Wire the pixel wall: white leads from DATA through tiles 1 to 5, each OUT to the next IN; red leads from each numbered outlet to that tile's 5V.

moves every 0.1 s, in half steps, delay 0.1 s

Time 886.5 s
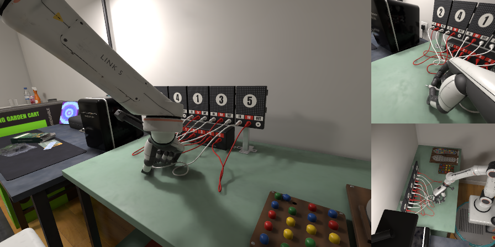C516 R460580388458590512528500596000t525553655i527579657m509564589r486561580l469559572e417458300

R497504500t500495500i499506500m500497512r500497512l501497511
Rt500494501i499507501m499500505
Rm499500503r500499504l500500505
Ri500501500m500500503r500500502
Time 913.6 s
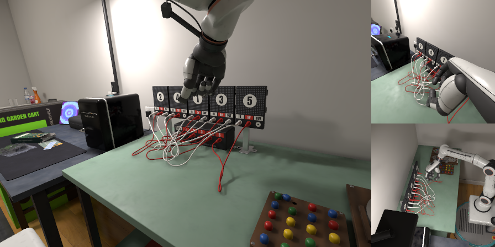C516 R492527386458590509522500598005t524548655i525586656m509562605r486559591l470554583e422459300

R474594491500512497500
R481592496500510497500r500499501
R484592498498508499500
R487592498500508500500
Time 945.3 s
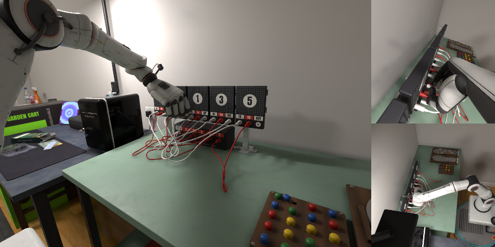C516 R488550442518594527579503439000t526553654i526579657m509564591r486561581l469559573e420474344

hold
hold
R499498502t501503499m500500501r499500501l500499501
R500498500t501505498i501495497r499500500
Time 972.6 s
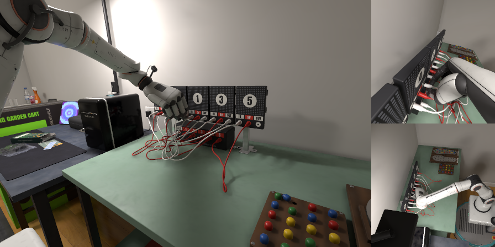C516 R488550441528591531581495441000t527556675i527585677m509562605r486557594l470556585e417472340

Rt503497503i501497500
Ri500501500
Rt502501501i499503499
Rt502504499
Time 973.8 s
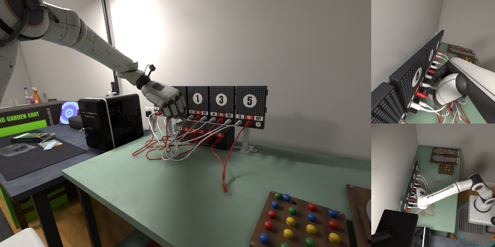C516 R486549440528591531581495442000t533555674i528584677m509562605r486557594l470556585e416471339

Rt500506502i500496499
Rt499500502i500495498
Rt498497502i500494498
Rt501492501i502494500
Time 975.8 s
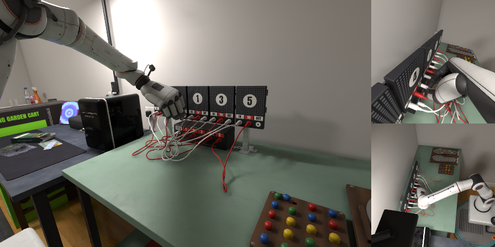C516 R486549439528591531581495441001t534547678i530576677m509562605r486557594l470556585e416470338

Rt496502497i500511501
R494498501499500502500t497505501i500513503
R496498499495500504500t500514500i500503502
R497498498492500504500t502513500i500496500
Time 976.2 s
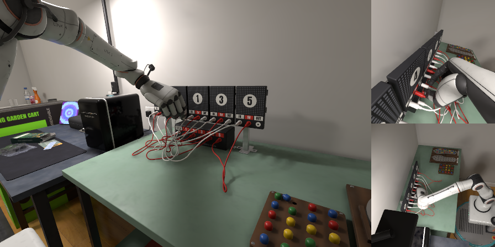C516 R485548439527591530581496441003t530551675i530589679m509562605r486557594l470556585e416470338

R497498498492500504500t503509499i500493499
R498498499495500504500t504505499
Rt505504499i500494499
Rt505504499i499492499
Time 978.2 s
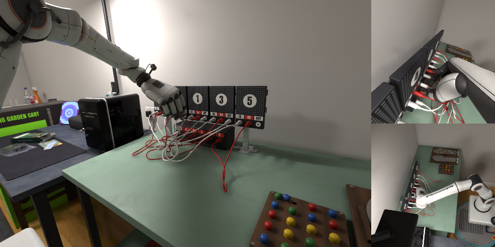C516 R485548438524593526581495441001t531551678i530585678m509562605r486557594l470556585e417471340

Rt499497499
hold
Rt499499500
R500500500t499499500
hold
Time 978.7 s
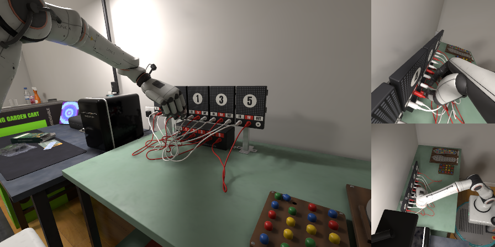C516 R485548438524593526581495441004t531548677i530585678m509562605r486557594l470556585e417471340

hold
hold
R497502498498500496500
R498502496496500495500
R497502498496500495500
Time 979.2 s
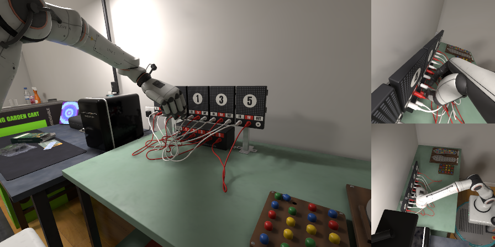C516 R485548438525593526581495441005t530548677i530585678m509562605r486557594l470556585e417471340

hold
hold
hold
Rt502512498i499481493
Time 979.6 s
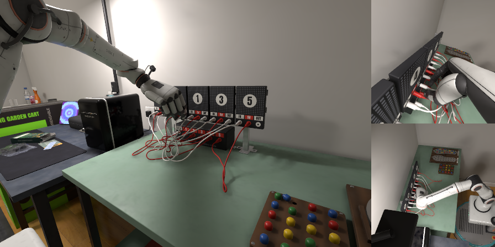C516 R485548438527593524581492442005t530548677i530585678m509562605r486557594l470556585e416472340

hold
Ri499483493
Rt501513497i498483491
Rt502520495i498482491
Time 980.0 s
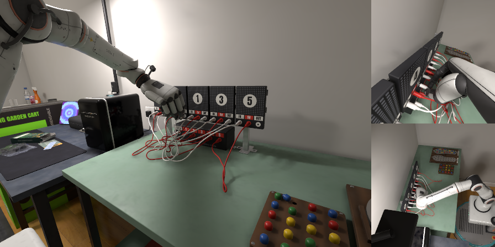C516 R485548438527593524581492442000t531552677i530573674m509562605r486557594l470556585e416472340

Rt503527492i499483491
Rt503533488i500483490
Rt504536484i499483490
Rt504538481i498483490
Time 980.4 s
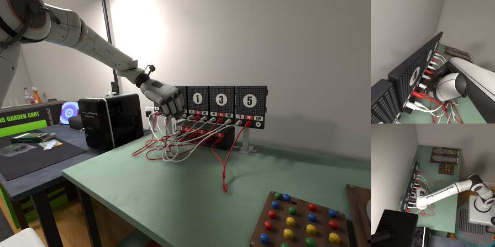C516 R485548437527593524581492441000t532556678i530571673m509562605r486557594l470556585e416471340

hold
Rt500500499i500493497
hold
hold
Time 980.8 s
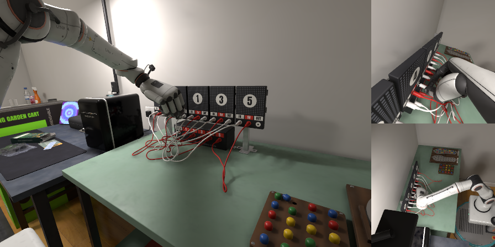C516 R485547438527593524581492442000t533557676i530571672m509562605r486557594l470556585e416471340

hold
Rt496495501i500511505
Rt494491501i500516506
Rt493488501i500519506
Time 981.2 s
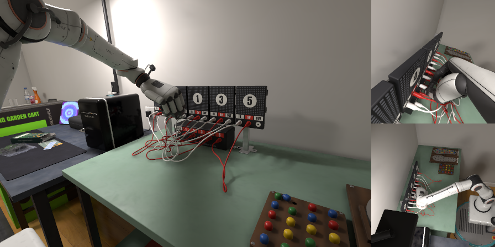C516 R485547438527593524581492442000t530553677i529574674m509562605r486557594l470556585e416471340

Rt497494501i500513504
Rt501502500i500501501
Rt503505500i501495500
Ri500493499
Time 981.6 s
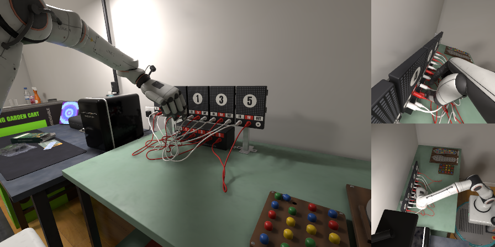C516 R486548438527593524581492441007t527547678i529589679m509562605r486557594l470556585e416472340

Ri500496499
Ri500498499
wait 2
R499502502502500501500
R499504502502500504500
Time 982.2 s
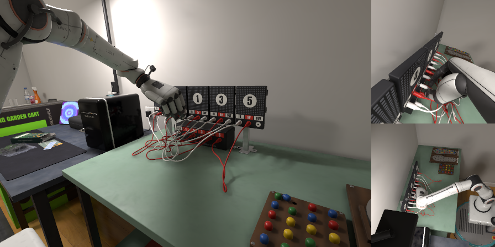C516 R485548438527593524581492442001t529550677i530583678m509562605r486557594l470556585e416472340

R497504500
hold
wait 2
Rt501504500i500494500
hold
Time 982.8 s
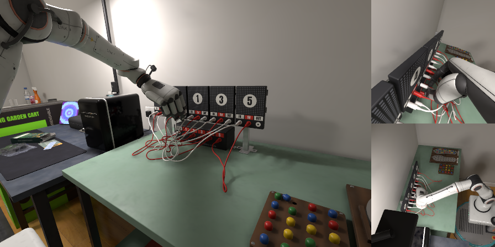C516 R485548438525593525581494441001t529550677i530583678m509562605r486557594l470556585e417472340

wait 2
Rt501503499i499497499
Rt502505498i499495499
Rt502506498i499494499
Rt503506497i500494498
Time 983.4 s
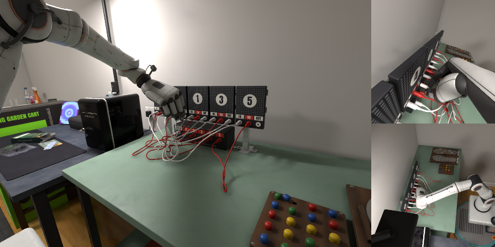C516 R485548438525593525581494441000t530553677i529578678m509562605r486557594l470556585e417472340

Rt502507497i500494497
Rt502508497i501495497
hold
hold
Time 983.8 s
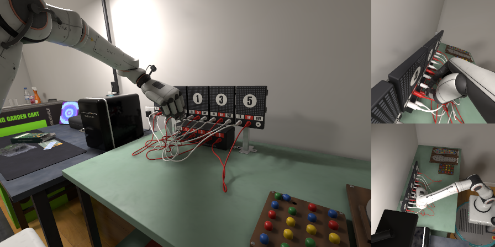C516 R485548438525594525581494441000t530554676i530577678m509562605r486557594l470556585e417472340

Rt502510498i498489495
Rt502515497i497486494
Rt502519495i497482492
Rt503524493
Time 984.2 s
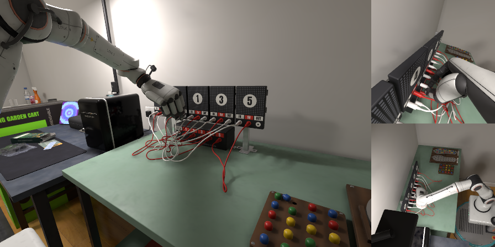C516 R485548438525593525581494442000t530555677i529577677m509562605r486557594l470556585e417472340

Rt503527490i500482492
Rt503530487
hold
hold
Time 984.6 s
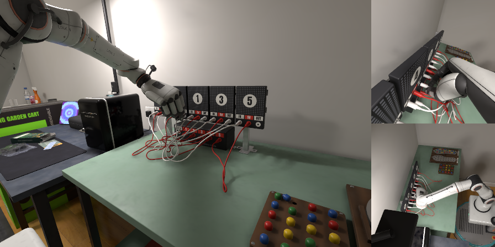C516 R485548438525593525581494442000t530558677i529579678m509562605r486557594l470556585e417472340

hold
R500500503
R503500507
R503500510
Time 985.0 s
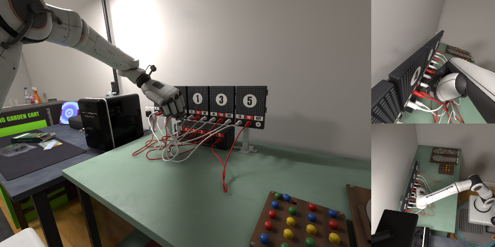C516 R485548438525594525581494442000t529559676i529580678m509562605r486557594l470556585e417472340

R505500511501500498500
R506500512t504500499
R507500515t509499499
Rt511500498
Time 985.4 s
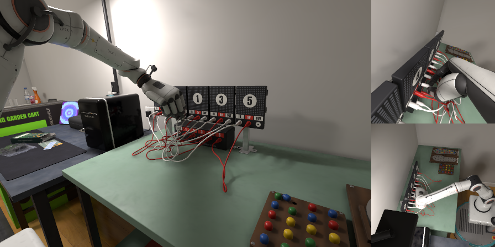C516 R486548439525594525581494441000t527560676i529582678m509562605r486557594l470556585e417472341

Rt510510496
Rt509520493
Rt507528491
hold
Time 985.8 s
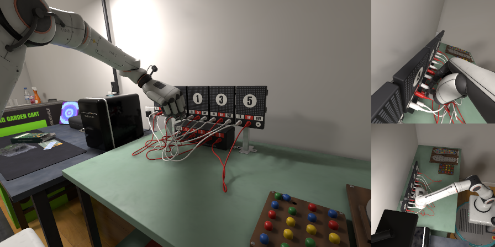C516 R486549439525594524581494441000t529551677i529574676m509562605r486557594l470556585e417473342

R506498512
R511500513t503507498
R515500513t506511497
R512502511t508516495
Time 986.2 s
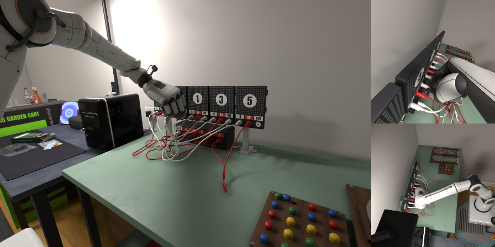C516 R487548440525594525581493441000t528553677i529576676m509562605r486557594l470556585e417473342

Rt510524491
Rt508531487
Rt507536484
hold
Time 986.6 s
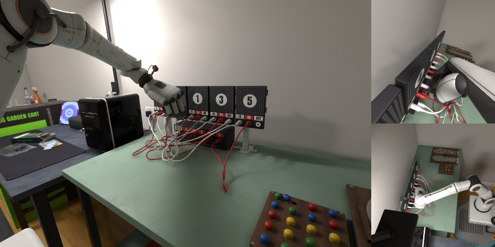C516 R487549440525594525581494441000t528555677i529576676m509562605r486557594l470556585e418473342

hold
R511500513
hold
R509500509
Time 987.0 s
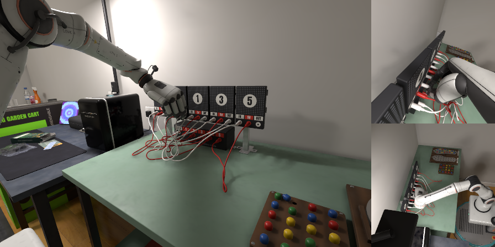C516 R487549440525594525581494441000t527557676i529577677m509562605r486557594l470556585e418473343

R507500505
R503500502
R501500498
R498500496
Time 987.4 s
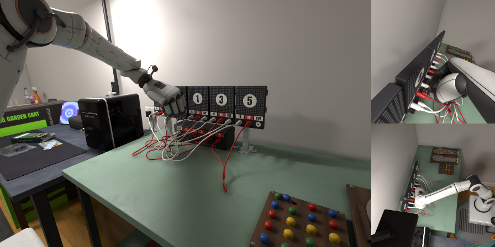C516 R487549440525593525581494442000t528557676i529578677m509562605r486557594l470556585e417473342

R498500496
R498498496
R501498496
hold
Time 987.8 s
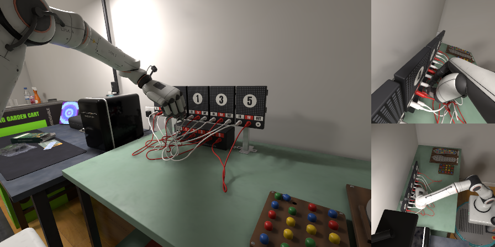C516 R486549440525593525581494442000t530559675i529578677m509562605r486557594l470556585e417472341

Rt501501500
Rt502502500i499484493
Rt503503500
Rt505510497i500488494
Rt507494499i500511501
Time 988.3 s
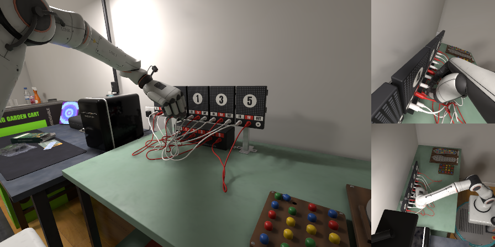C516 R487549439525593525581493442000t530554677i529573676m509562605r486557594l470556585e417472341

Rt509486499i499509501
Rt510482498i497509500
Rt504482499i499508502
Rt498483501i500503501
